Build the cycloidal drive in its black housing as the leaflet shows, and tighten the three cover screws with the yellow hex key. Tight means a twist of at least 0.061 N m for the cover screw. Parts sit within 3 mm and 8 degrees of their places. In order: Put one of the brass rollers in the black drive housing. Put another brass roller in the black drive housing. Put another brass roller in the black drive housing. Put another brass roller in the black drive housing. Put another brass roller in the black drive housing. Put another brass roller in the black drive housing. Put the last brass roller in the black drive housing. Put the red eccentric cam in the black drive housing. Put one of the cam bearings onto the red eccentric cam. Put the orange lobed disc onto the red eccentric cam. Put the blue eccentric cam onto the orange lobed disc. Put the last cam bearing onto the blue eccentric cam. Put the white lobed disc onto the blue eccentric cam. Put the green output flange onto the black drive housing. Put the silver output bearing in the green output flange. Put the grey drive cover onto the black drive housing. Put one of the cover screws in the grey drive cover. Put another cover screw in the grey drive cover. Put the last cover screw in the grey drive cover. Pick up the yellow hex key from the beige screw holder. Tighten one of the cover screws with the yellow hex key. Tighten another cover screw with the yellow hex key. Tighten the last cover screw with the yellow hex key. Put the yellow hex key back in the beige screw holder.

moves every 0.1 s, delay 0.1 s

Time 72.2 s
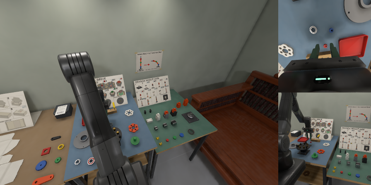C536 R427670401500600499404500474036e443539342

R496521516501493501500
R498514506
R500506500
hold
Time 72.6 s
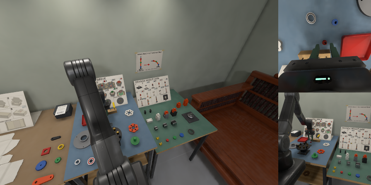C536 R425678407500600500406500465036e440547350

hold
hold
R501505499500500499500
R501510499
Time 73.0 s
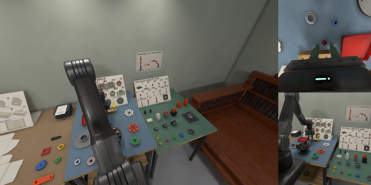C536 R425678407500600500406500465036e440548350

R500513499
R500511499
R501509499
R501506499
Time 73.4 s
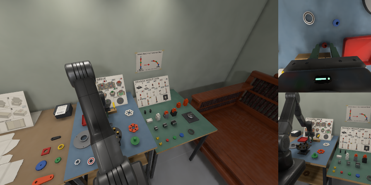C536 R425683407501600500406500465036e438551352

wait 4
R501500499500500500464
hold
hold
R500499500
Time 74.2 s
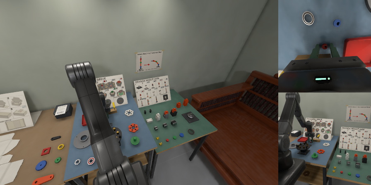C536 R426685407501600500406500465036e438552353

hold
hold
hold
hold
R501491498
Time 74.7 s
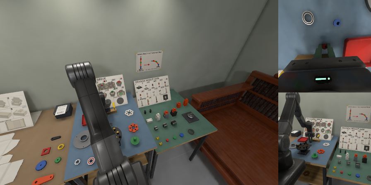C536 R426685407501600500406500465018e438552353

R502482496
R508473486500501500500
R514468474500503500500
R518467465500504500500
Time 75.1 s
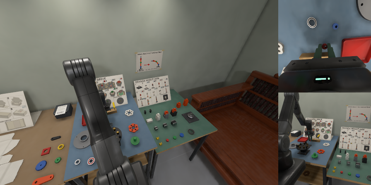C536 R428676403500600500406500466018e440546349

R521471459499504500500
R522473458499504500500
R522473458500505500500
R523475456500505500500
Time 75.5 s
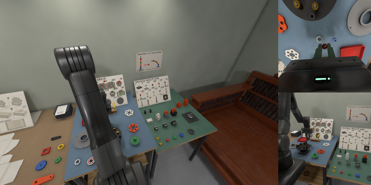C536 R436664386500600500404500472018e448532335

R524479455499505499500
R524485454499505499500
R524491453499505500500
R522500458500504500500
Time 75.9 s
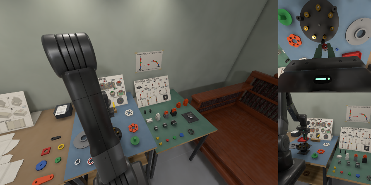C536 R446656367501600500402501480018e456521318

R518507466500504500500
R510512479
R504512491
R501508498
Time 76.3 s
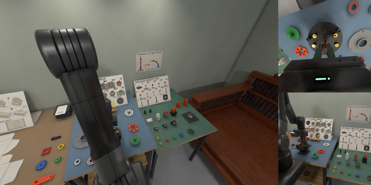C536 R452659355500600500401500484018e459518312

R501503499
hold
hold
hold
R500501500
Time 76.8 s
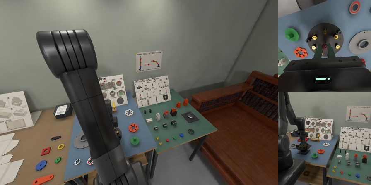C536 R452661354500600500401500484018e458519314

R500504499500501500500
R500505499
R501505499
R501504500
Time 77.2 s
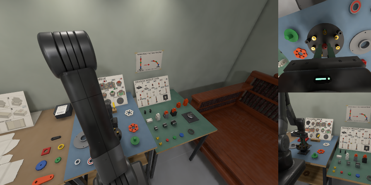C536 R452662354500600500401500485018e457520315

R500504500
R500505500
R500505499
R501504499
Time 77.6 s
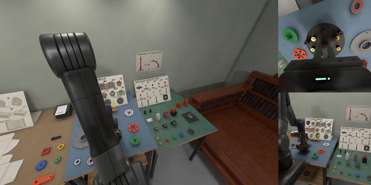C536 R452664354500600500401500485018e456521317

R501504500
R500505500
R500505499
hold
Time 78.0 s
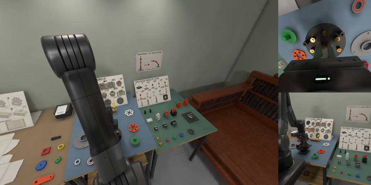C536 R452667354500600500401500485018e455522320

hold
hold
R501500500500500500518
hold
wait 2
